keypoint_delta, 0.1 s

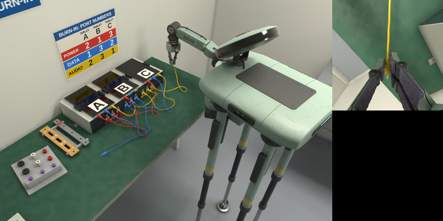R 58 1019 1613, -1 100 0, -96 -1 -28, 10. Base. Camera 1125, 1 67 74, 100 -1 0

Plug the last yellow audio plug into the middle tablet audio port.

R512457489490499498511499501
